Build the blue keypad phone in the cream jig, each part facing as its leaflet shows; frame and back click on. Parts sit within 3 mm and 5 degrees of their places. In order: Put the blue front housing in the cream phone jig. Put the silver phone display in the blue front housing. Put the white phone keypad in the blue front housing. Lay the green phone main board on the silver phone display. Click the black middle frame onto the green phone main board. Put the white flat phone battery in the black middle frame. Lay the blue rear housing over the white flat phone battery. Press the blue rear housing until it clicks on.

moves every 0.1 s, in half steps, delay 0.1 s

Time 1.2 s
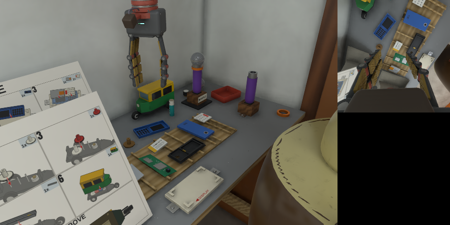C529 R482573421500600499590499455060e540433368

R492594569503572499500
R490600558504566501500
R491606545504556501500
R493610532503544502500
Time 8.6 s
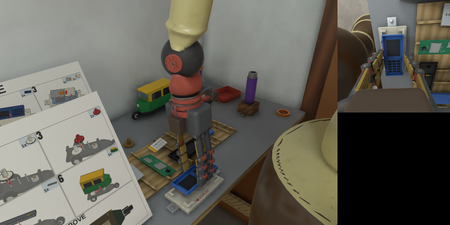C529 R510609369510599497429509569051e530440357

R503500499500500500500
hold
hold
R503498499
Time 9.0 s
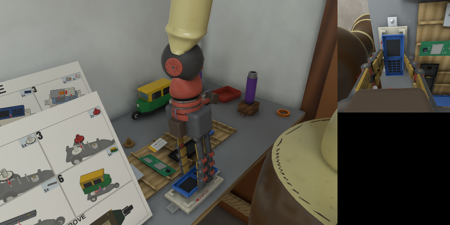C529 R510609368510599497429509569051e530440358

hold
hold
hold
R504502498
R503508495498498499500
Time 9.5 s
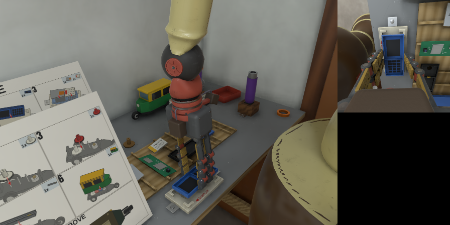C529 R510610369510599497429509569051e530440358

R503510495
R501508498
R501504498
R499500497499500502500
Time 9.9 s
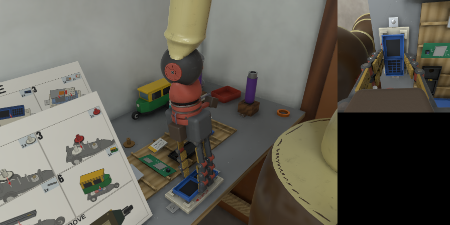C529 R510612368511599496428511569051e527442359

R499500497497500505500
R503500499496502507500
R502500501
R499498502499500504500
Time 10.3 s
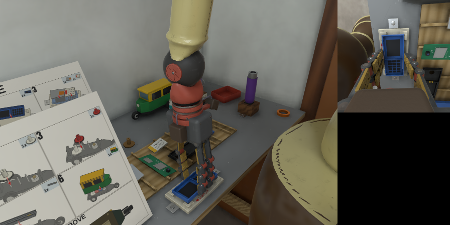C529 R510613368508600493428510569051e528443360

R502500501506500509500
R504502501513500513500
R504502498510500510500
R501502498
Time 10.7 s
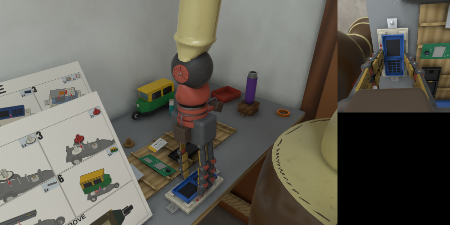C529 R510614368501600499428501569051e529442358

R503500499
hold
hold
R503498499502500501510
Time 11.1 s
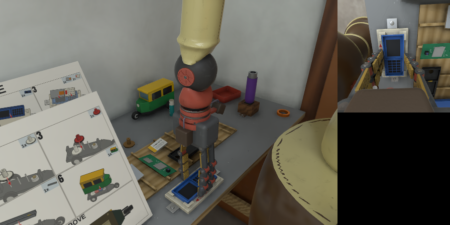C529 R510614368501600499428501569051e529442358

R503498499502500501507
R503498499500500500500
hold
hold
